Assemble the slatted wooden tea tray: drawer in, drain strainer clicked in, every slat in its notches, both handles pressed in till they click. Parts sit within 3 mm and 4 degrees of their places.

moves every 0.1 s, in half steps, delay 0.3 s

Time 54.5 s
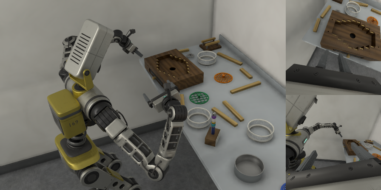C537 R498709532464512593589474538110e494770470 L472756692553580529549499413032e371723674

L441502593493490509500
L439502594493490509500
L440502591495492511500e508490501
L445500585495492511500
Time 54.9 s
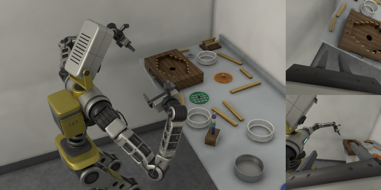C537 R498709532464512593589474538110e494770470 L459756712545584529554499416032e367724674

L452498576497492508500
L462502558497494507500
L473502540499496504500
L487500520
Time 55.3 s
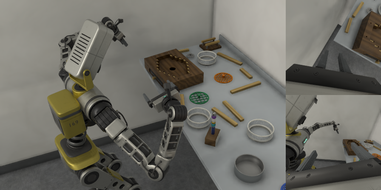C537 R498709532464512593589474538110e494770470 L447756731538589527559499420032e370723674

hold
hold
hold
hold
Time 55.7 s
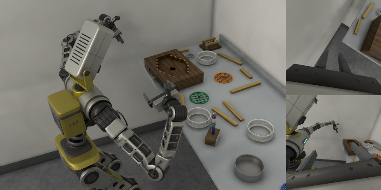C537 R498709532464512593589474538110e494770470 L442757738535590527561500421032e372722675

hold
L502500500
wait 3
B504500497
B514500487
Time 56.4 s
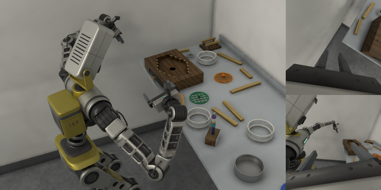C537 R498709532464512593589474538110e494770470 L442757738535590527561500421032e372722675

B527499474
L508502501 B541498460
R504502499 B552498450
B559498444
L502502500 B561497441
